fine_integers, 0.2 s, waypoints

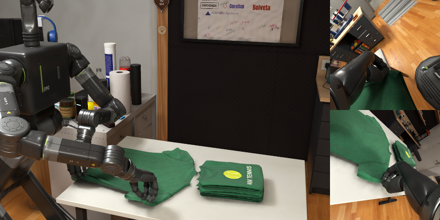R 567 -232 840, 13 3 -99, 43 90 9, 0, tips 16 47 121, 22 57 125, 4 55 124, -12 51 122, -28 53 109. L 245 -138 829, 0 6 -100, 1 100 6, 0, tips 14 -50 121, 20 -56 126, 3 -56 125, -13 -50 122, -28 -51 109. Base. Camera 985 -1254 1531, -30 90 -32, 95 32 0
56682,-23172,83967,6782,29435,910,0,1554,4675,12066,2187,5717,12536,363,5545,12422,-1223,5085,12157,-2773,5308,10942,24477,-13786,82947,-181,-31385,-892,0,1361,-4968,12068,2036,-5609,12570,301,-5584,12546,-1269,-5014,12217,-2786,-5108,10934,0,0,0

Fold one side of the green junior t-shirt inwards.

56675,-23179,83964,6785,29433,911,6,1845,6625,11051,1999,4036,11829,452,4932,12141,-1224,5077,12158,-2755,5382,10941,24463,-13760,82935,-178,-31390,-887,0,1879,-6788,11022,1963,-3879,11789,432,-4646,12087,-1269,-4914,12117,-2778,-5104,10935,0,-5,1
